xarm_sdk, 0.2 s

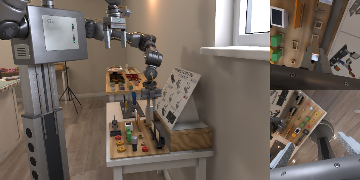R 457 28 508, 0 0 -100, 0 -100 0, 110. L 491 281 143, 1 0 -100, 77 64 0, 15. Base. Camera 1091 -810 512, -53 82 -20, 84 54 -4
right.set_servo_cartesian([456.7, 27.6, 508.1, 180.0, 0.1, 0.0])
right.set_gripper_position(850)
left.set_servo_cartesian([491.1, 280.8, 142.5, 179.8, 0.3, 129.6])
left.set_gripper_position(118)
base.move(0.0, 0.0, 0.0)

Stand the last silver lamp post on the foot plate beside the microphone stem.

right.set_servo_cartesian([456.2, 27.7, 508.3, 180.0, 0.0, 0.0])
left.set_servo_cartesian([457.8, 296.7, 178.9, 179.9, 0.2, 129.6])
left.set_gripper_position(0)
base.move(0.2, 0.0, 0.0)
